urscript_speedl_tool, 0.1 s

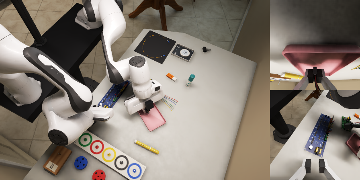R -149 778 339, 27 67 69, 96 -24 -15, 16. L 92 830 355, 21 90 -38, 87 0 50, 7. Camera 859, 3 87 49, 100 -4 0

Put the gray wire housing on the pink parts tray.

speedl(in_tool([0.006, -0.012, -0.027, 0.08, -0.19, -0.24]), a=5) # right
rq_move(204) # right
speedl(in_tool([0.014, 0.003, 0.032, 0.00, 0.00, 0.00]), a=5) # left
rq_move(255) # left
